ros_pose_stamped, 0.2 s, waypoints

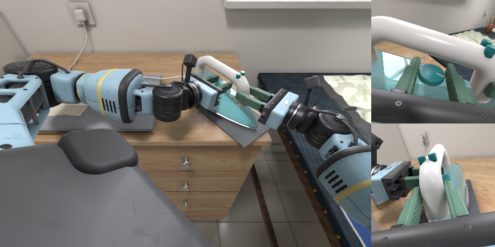R 590 229 102, -6 100 0, 100 6 -5, 35. L 595 309 96, 98 -4 -17, -5 -100 -1, 40. Camera 190 57 403, 49 49 -72, 71 -71 0
right_pose: {position: {x: 0.5900, y: 0.2286, z: 0.1022}, orientation: {x: -0.497, y: -0.502, z: -0.475, w: 0.525}}
right_gripper: {position: 0.0353}
left_pose: {position: {x: 0.5949, y: 0.3090, z: 0.0963}, orientation: {x: 0.764, y: -0.019, z: 0.645, w: 0.013}}
left_gripper: {position: 0.0402}

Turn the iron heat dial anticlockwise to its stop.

right_pose: {position: {x: 0.5903, y: 0.2281, z: 0.1022}, orientation: {x: -0.497, y: -0.502, z: -0.474, w: 0.525}}
right_gripper: {position: 0.0293}
left_pose: {position: {x: 0.5950, y: 0.3082, z: 0.0963}, orientation: {x: 0.763, y: 0.051, z: 0.643, w: -0.046}}
left_gripper: {position: 0.0351}
